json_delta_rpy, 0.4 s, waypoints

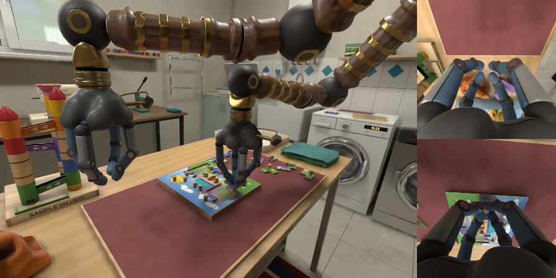R 482 -55 93, -2 -1 -100, 81 59 -2, 7, tips 0 -13 178, 13 0 179, 0 13 179, -13 0 179. L 657 246 180, 0 0 -100, -84 -54 0, 22, tips 0 20 179, 21 0 179, 0 -21 179, -21 0 179. Camera 261 460 388, 51 -80 -30, -84 -54 3

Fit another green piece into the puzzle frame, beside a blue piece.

{"right": {"position": {"x": 22.6, "y": 36.3, "z": -17.6}, "rotation": {"roll": 0.2, "pitch": -0.8, "yaw": -3.3}, "grip": 0.00, "thumb": {"thumb_x": 0.0, "thumb_y": 9.9, "thumb_z": -5.2}, "index": {"index_x": -15.1, "index_y": 0.0, "index_z": -9.1}, "middle": {"middle_x": 0.0, "middle_y": -15.0, "middle_z": -9.1}, "ring": {"ring_x": 14.8, "ring_y": 0.0, "ring_z": -8.3}}, "left": {"position": {"x": -0.2, "y": 0.1, "z": 0.4}, "rotation": {"roll": 0.0, "pitch": 0.2, "yaw": -0.7}, "thumb": {"thumb_x": 0.0, "thumb_y": -0.3, "thumb_z": -0.4}, "index": {"index_x": 0.6, "index_y": 0.0, "index_z": -0.2}, "middle": {"middle_x": 0.0, "middle_y": -0.2, "middle_z": -0.3}, "ring": {"ring_x": -0.1, "ring_y": 0.0, "ring_z": 0.0}}}
